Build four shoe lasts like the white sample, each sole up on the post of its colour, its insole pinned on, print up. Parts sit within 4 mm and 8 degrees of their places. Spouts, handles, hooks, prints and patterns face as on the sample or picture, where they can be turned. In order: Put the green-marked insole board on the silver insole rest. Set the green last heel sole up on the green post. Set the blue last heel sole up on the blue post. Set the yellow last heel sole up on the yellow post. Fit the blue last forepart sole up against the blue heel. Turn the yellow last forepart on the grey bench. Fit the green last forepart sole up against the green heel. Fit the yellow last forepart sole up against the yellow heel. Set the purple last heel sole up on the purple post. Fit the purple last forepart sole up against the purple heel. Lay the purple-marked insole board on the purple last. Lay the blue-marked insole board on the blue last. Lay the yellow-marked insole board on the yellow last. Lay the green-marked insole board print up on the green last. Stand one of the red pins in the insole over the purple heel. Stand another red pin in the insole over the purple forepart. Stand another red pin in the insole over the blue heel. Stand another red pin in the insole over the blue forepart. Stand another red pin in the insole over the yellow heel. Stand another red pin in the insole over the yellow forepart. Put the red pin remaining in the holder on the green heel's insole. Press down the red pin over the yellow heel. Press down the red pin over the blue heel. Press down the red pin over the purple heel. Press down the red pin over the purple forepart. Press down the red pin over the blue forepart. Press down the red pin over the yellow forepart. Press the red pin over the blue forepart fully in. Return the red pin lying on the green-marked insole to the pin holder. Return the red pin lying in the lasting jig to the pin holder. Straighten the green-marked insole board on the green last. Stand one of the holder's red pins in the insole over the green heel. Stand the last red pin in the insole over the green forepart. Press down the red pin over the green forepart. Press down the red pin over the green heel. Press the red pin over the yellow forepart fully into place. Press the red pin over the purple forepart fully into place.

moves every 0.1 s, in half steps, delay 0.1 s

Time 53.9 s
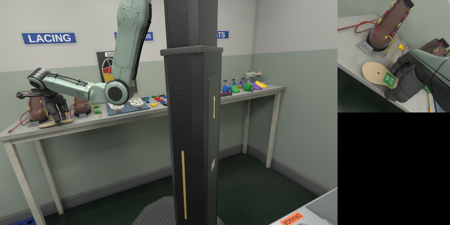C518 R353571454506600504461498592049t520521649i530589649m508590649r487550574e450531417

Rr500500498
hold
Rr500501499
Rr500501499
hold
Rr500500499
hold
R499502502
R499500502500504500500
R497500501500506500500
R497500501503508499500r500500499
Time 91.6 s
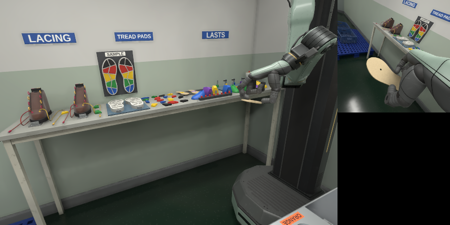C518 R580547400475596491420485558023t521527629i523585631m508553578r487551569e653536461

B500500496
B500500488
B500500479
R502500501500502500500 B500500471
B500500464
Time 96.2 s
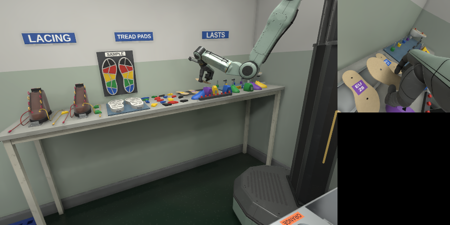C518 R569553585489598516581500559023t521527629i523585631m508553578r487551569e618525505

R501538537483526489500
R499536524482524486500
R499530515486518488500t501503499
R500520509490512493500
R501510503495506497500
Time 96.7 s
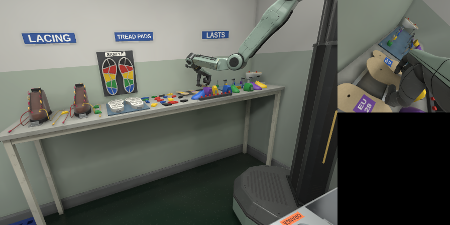C518 R570564594501600502593498538023t521527629i523585631m508553578r487551569e606513520

R500502500
hold
R500500500500500500500
R500500500
hold
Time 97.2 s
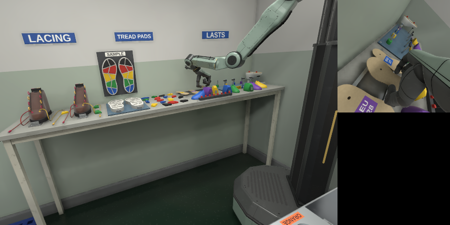C518 R570565595503600499594498535023t522527629i523585631m508553578r487551569e605511522

R500508500
R500520500500498500500
R500528500500496500500
R500528500i500496499
R500522500t500501500i500498500
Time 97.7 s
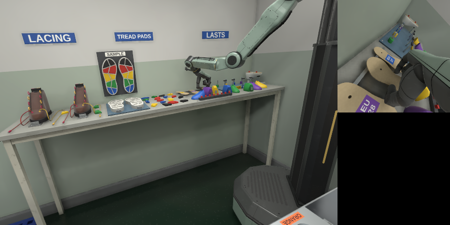C518 R570568595503600499593498536023t522527629i523585631m508553578r487551569e605512522

R500516500t500499500i501500500
Ri500501500
R500502500t500499500i500502500
Rt500498500
Rt500497500i500503500
Rt499495501i499504500
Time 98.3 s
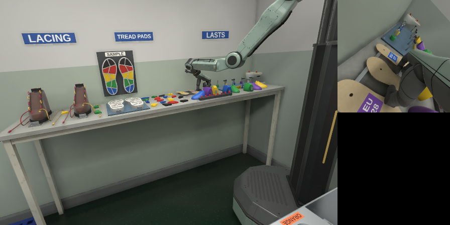C518 R570572595503600499593498537024t522526629i523586631m508553578r487551569e605512522

Rt499495501
hold
hold
R501490498500498500500
R501476498t499498501
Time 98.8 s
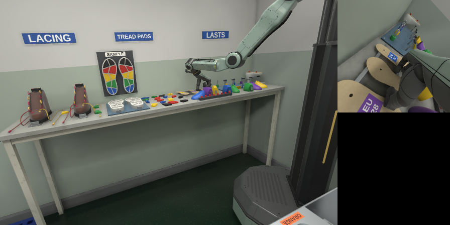C518 R570572595502600499593498537031t522521629i522590631m508553578r487551569e605512522

R500464500505496503500t500501500m500499503r500499503
R501458498511492506500m500499507r500499506
R502452496515486510500t501502499m500500507r500499507
R502450496516484513500m500500507r500499506
R504462497515488510500t500501499r500499504
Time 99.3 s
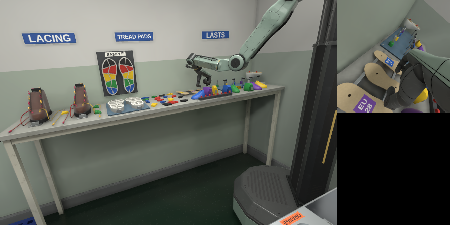C518 R570562595497600506590500543030t522522629i522590631m508552584r487550575e610517517

R503476499511492506500m500500503r500499503
R500488500
hold
R500500500500500500500
hold
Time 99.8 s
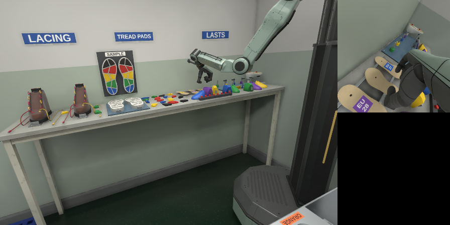C518 R571556595492599513587501549029t522523628i522590631m508552589r487549579e613520513

hold
Rt501498504i500504506m500500505
Rt501489515i502515516m499502524
Rt501476519i504526518m498526549
Rt499470513i508524511m500564552
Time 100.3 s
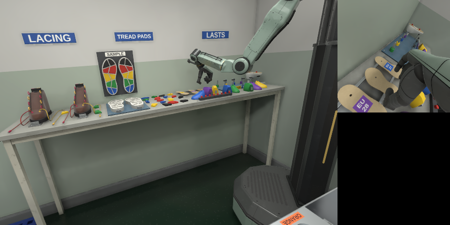C518 R571556595492599513587501549042t523516639i522602644m507552606r487549579e614521513

Rt499477504i507517502m501562532
Rt497488500i505507499m502541510
Ri502504499m501519500
hold
Rt500502501i500496501m500498500
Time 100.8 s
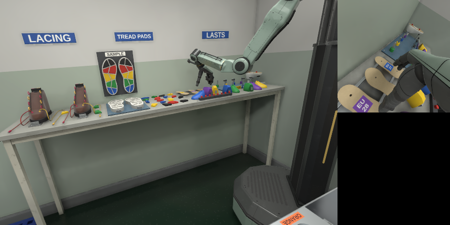C518 R571556595492599513587501549115t520487648i531625649m508623650r487549579e614521513

R504500500497494501500t500505501i500491501m500491500
R512498499493488501500t500508501i500489501m500488500
R521496499487478500500t500511501i500490500m500489500
R530494500482468500500i500490500m500490500
R537492499477458501500t500506500i500490500m500490500
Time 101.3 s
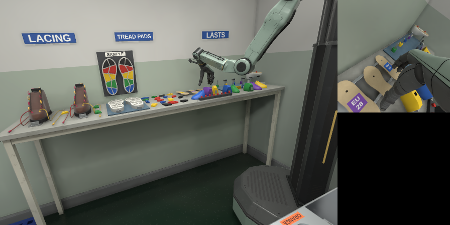C518 R574556594490599504580505560095t520497649i531611650m508610650r487549579e616522513

R542490497474452502500t500504499i500490500m500490500
R547490497476450503500t500503498i500490500m500495500
R547490497478448504500t500506500i500497500m500495500
R546490495480448503500t500508500i500497500m500496500
R547490493484446505500t500510500i500497500
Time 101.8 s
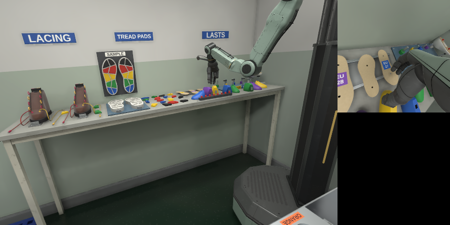C518 R585553592491598480549522585075t520505649i530598650m508600650r487549579e626525514

R548490494486446509500t500505500i500500499m501499500
R551490493488446510500i500497499m500497499r500500499
R549488492493444510500i500499500m500499500r500500501
R549488492496444512500t500503500
R550490490498446512500t500504499m500501500r500500501
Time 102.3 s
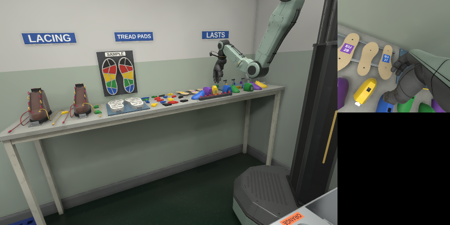C518 R600550589500594465493534594064t520512649i530595650m508595650r487549580e637528513

R551488488502446513500t500502500i500498500m500499500r500500499
R551488488507446513500i501500500m500501500r500500499
R553490489509446514500t500501500i500501500
R553492489510446515500i500501500m500501500
R552496487513448514500
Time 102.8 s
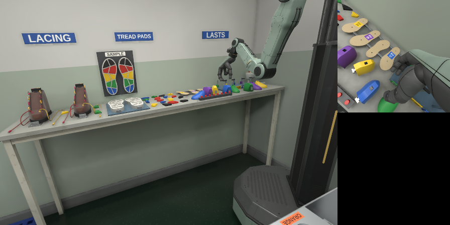C518 R614547587504596472442525578061t520516649i531596650m508596650r487549579e647530511

R552500487517448511500
R550502486521448511500
R550502486523450512500
R550500486526454511500
R551502484531456510500
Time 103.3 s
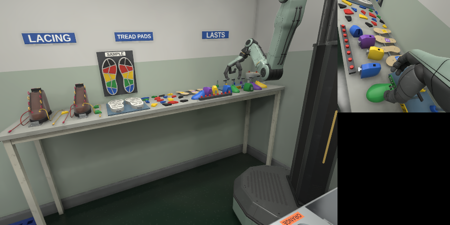C518 R628547584501600494410504544060t520517649i531596650m508596650r487549579e654532505

R550502486534456509500
R550504486537458508500
R549504485539460507500
R547504484542464506500
R547506484545468505500
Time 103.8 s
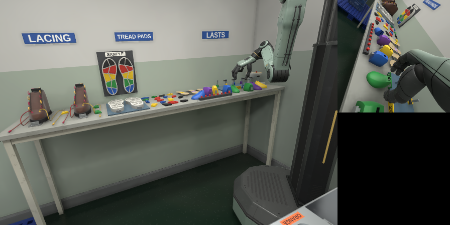C518 R641547581489595528401487503060t520517649i531596650m508596650r487549579e659534496

R546512486547474504500
R543516486550478504500
R541524486552482500500
R539532486553486498500
R533532488548490498500
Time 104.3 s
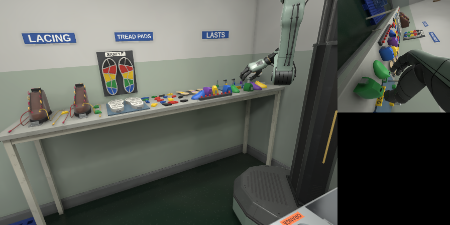C518 R653551578475572565404490475060t520517649i531596650m508596650r487549579e657536483

R530526491542492497500
R521520495530494495500
R513512498518498496500
R507504499508500497500
R501502498
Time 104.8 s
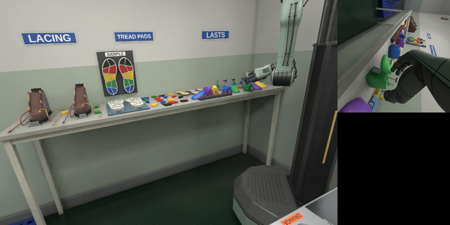C518 R659555577472550582405500468060t520517649i531596650m508596650r487549579e652536475

hold
hold
R499514502
R498530504
R496540503499498502500
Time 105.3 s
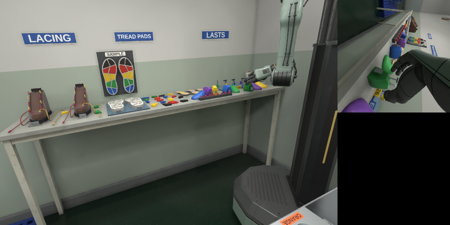C518 R659556577473550582405501468060t520517649i531596650m508596650r487549579e652536475

R498542504
R500540504
R498536504t500502500i500498500m500498500
R498524504t500505500i500495500m500495500
R499512502i500495500m500495500
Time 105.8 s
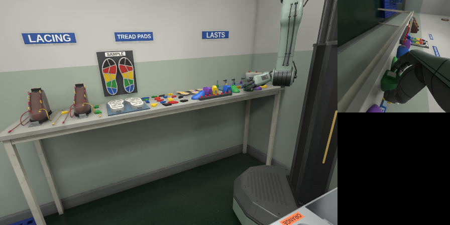C518 R658568579471550582406499467058t520518649i531595650m508595650r487549579e652536475

Rt499504500i500495500m500495500
R500500500t499504500i500494500m500495500
Rt500504500i500494500m500495500
Rt500504500i500494500m500495500
Rt500499500i500500499m500495500
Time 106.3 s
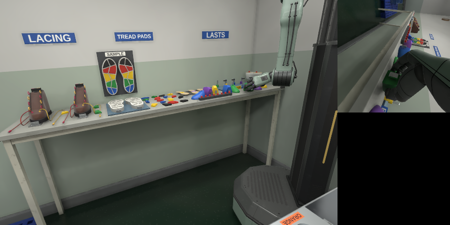C518 R658569579471550582406500467045t519523649i531587650m508586650r487549579e652536475

Rm500495500
Ri500501500m500495500
Rt501516497i499492499m500495498r500500499
Rt503531493i499485498m500490496r500500496
Rt504541488i498481495m499484493
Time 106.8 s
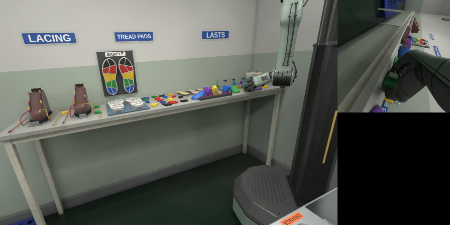C518 R658569579471550582406500467041t519523649i531585650m508582650r487549579e652536475

R500498500t504538488r500500496
R500488500t504539488i498479495m499482493r500500497
R500474500r500500497
R499470502496504503500r500501497
R496472503491508509500
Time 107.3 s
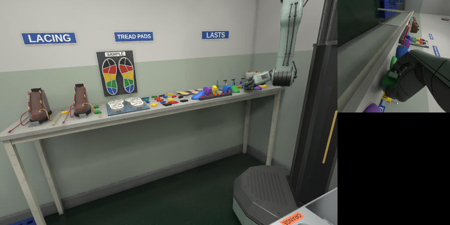C518 R658566579471550581406500467039t519525649i531585650m507582650r487549573e652536475

R495478506484516518500i497479494r500501497
R494484511474522527500
R492488511470526532500r500501497
R492488511467528533500
R492486511466528534500
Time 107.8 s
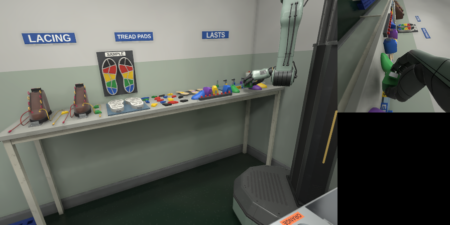C518 R657561581474561575404477486039t519525649i531585650m507582650r487550569e652536475

R492486511466528534500
R494488512466530534500
R494490512466530534500
R494492512466528534500
R494492512466528534500
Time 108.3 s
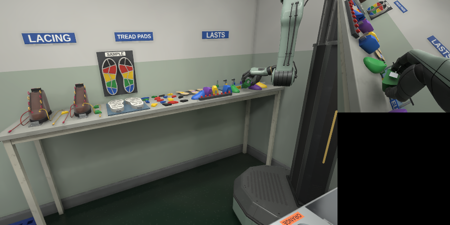C518 R655559584471575560418448524039t519525649i531585650m507582650r487551568e652536475

R494492512466530534500
R494492512466530534500
R495492513467530533500
R495494513467530533500
R494494511466530534500
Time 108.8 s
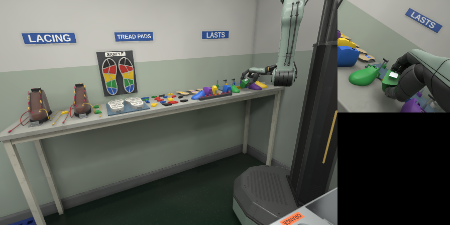C518 R652557587459580543449441562039t519525649i531585650m507582650r487551568e651536473

R494494511466528534500
R494496511466528534500
R496496512466530534500
R496498512467530533500
R494500511467528533500
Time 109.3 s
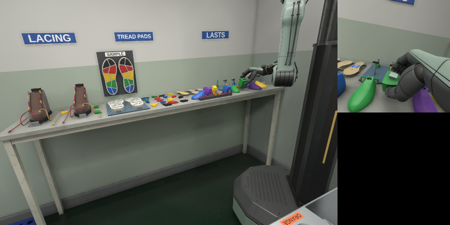C518 R650556589443576530488456589039t519525649i531585650m507582650r487551568e651536471

R494500511466528534500
R494500511467528533500
R495500509473524526500
R497502505480518521500
R498508504489512512500
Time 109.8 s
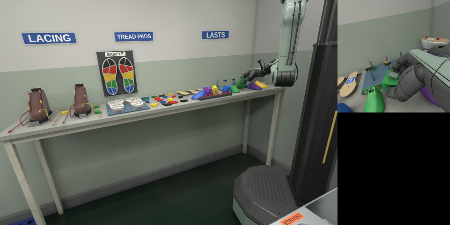C518 R648556592428564525523488597039t519525649i531585650m507582650r487551568e651536470

R499516502
R500512500
R501504498500500500500
hold
R500498500
hold
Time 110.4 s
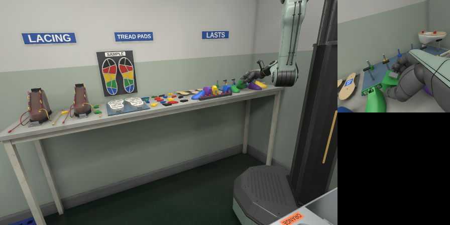C518 R648558593426562526527493596039t519525649i531585650m507582650r487551568e651535470

R500504500
R502510501498500499500
R501510503
R501510503t502530492i498484496m500487495r500501500
R502508501499502502500t500510498i499494499m500495499
Rt500499500i500501500m500501500r500499500
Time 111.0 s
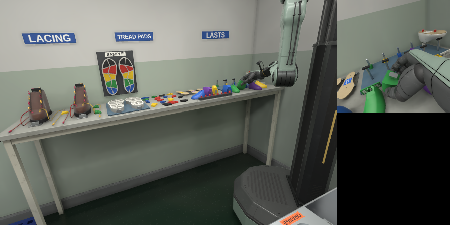C518 R648561593426563525527493596039t519525649i531585650m507582650r487551568e651535470

R500502500500500500500r500499500
Ri500501500m500501500
Rt500500499i500501500m500501500
Rt500498500i500503500m500503500
Rt500495500i500506500m500508500r500499503
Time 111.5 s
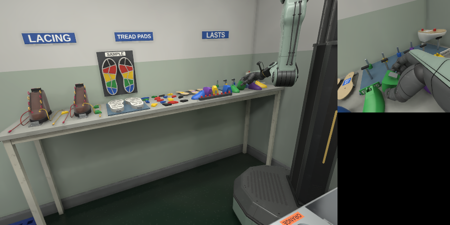C518 R648561593426563525528493596044t519522649i531587650m507584650r487550568e651535470

Rt500493500i500508500m500510500r500499506
Rt500495500m500508500r500498507
Rt500498500m501504500r500499507
Rr500500506
R498498499499500493500t500501500i499500500r500500504
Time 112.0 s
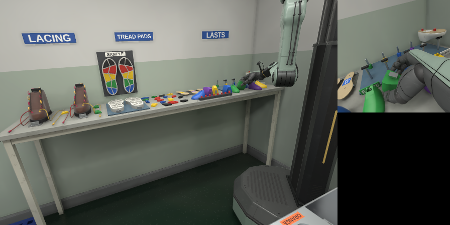C518 R648561593426563525528494596060t519516649i531595650m508595650r487548575e651535470

R498494499497500485500
R496492500492500471500
R492492503492500460500
R490492502491500452500
R488494501490502450500
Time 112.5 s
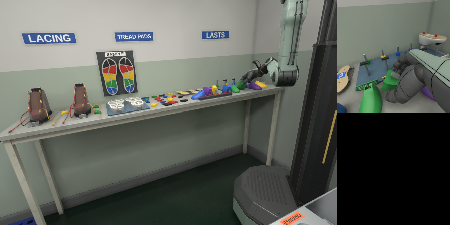C518 R648561593437575523527493596059t519517649i530595650m508595650r487548579e651535470

R487496502490502450500
R487498502490500450500
R487498502491500448500
R487500502489500447500
R487500504489500447500
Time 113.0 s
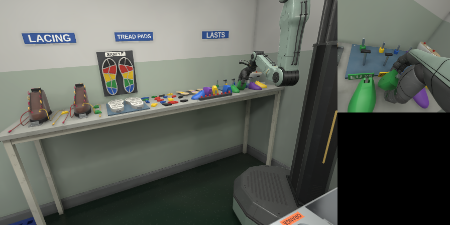C518 R646561593484598514523490597059t519517649i530595650m508595650r487548579e654536473

R487502504488502444500
R487504504488502444500
R487506502489500447500
R488508501490500454500
R490506502493500469500
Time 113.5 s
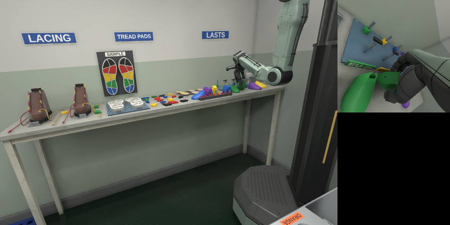C518 R645561594530595505519489598059t519517649i530595650m508595650r487548579e652536484

R495504502498500483500
hold
R500500500498500499500
hold
hold
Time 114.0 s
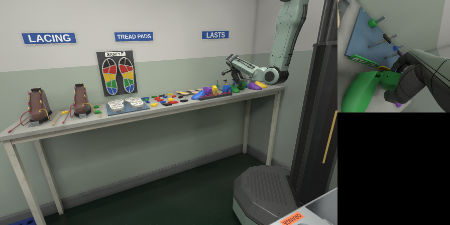C518 R644562594550587501517489598059t519517649i530595650m508595650r487548579e649535487

R500500500499498502500t500503500i500497500m500497500
R500498500499496502500t500505500i500494500m500495500
Rm500495500
R500500500t500504500i500494500m500495500
Rt500504500i500493500m500495500
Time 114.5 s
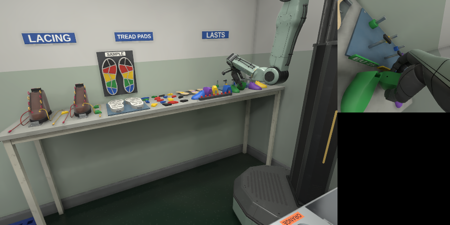C518 R644562594549587501515490598052t519520649i530591650m508591650r487548579e650535487

Rt500504500i500493500m500494500
Rt500499500i500499499m500494500
Rm500494500
Rt501508499i500493499m500497499
Rt502525496i499486498m499492497r500501497
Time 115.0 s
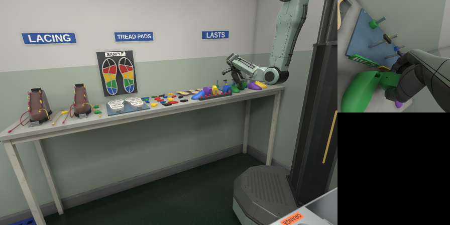C518 R644562594549587501515490598045t519520649i531586650m508583650r487548579e650535487

Rt503538490i498481496m499487494r500500496
Rt504540488i498480494m499484493
R500498500t505540487i498478494m499482493r500500497
R500484500r500500497
R499470502i497477494r500500497
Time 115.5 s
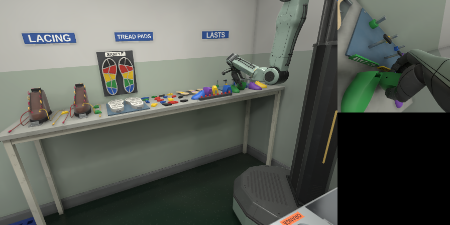C518 R644562594549587501515490598040t518524649i531584650m508583650r487548576e650535487

R495454506504504505500r500501497
R489440512508508511500r500501497
R478432525515518519500
R468432535524526528500i497477493r500501497
R462434539528530533500
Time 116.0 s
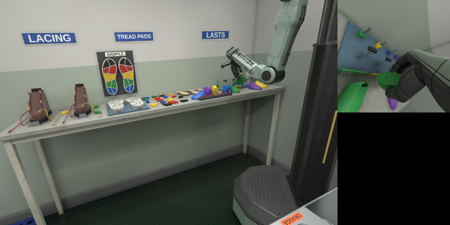C518 R641548597541591504524485596040t518524649i531584651m508583650r487550570e647534493

R460438542530532534500
R460452542531532536500t505539488r500501499
R458470541532532537500
R457484543531532536500
R457494543531534536500
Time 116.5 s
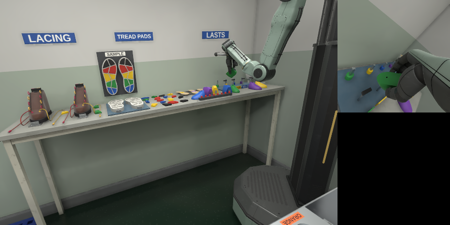C518 R630535608516597521554474580040t518524649i531584651m508582650r487551568e641531504

R458502541532534537500
R458510541533532535500
R458512541532532535500
R458514537529530535500
R465518532524526531500
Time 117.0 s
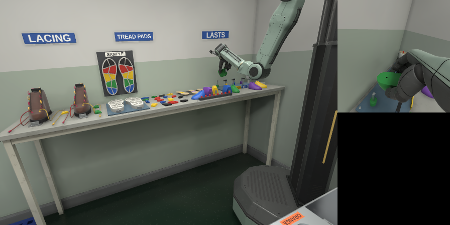C518 R616536623493586550586479547040t518524649i531584650m508582650r487551568e636529508

R474522525520520522500
R485524512511510513500
R494524503503504506500
R500514500
hold
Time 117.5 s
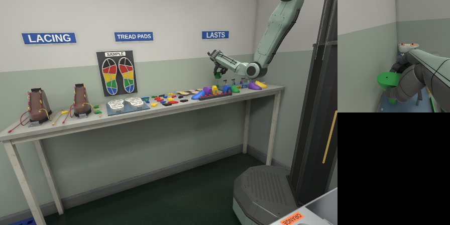C518 R610541629488576564595490530040t518524649i531584650m508582650r487551568e633528510

hold
R503502499503498504500
R503506499505498507500
R503508499507500508500
R503508499506500505500
